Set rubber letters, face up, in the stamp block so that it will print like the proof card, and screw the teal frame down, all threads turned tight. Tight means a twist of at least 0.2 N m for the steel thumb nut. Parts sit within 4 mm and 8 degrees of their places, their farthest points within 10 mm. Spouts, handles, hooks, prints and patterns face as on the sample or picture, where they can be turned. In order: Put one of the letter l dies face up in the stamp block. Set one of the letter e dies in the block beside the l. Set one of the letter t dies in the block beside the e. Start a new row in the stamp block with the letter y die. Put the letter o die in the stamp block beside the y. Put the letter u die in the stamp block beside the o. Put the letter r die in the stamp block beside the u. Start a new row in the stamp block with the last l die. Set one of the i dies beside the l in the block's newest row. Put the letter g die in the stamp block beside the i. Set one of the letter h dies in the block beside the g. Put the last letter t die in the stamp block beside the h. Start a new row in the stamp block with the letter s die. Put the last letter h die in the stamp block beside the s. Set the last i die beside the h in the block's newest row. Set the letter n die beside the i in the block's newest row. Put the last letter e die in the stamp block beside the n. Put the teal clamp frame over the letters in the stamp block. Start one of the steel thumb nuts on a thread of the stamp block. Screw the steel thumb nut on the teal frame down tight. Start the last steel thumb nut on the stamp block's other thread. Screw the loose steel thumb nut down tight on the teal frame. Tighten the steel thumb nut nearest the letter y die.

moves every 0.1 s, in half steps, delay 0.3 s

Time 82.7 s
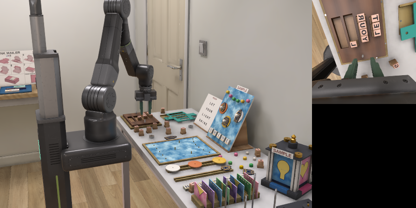C515 R490639696499600506598500518033e459498663

R589492412510532497500
R589492412510532497500
R589492412510530497500
R590492411508530498500
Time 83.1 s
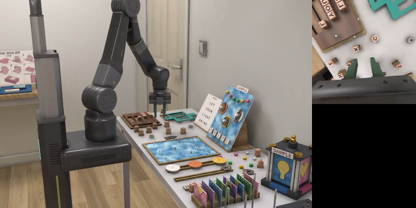C515 R512637675501599515600501491033e470497651

R590492411507532496500
R591492412509532495500
R590492411509532495500
R590492411508532494500
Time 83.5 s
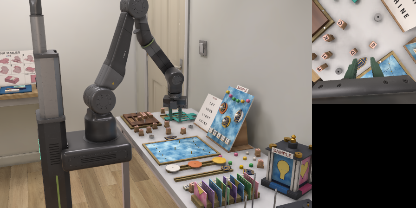C515 R531635655507597521595501468033e479498640

R589492412508530494500
R589492412508530494500
R590492411508532494500
R590492411507532492500
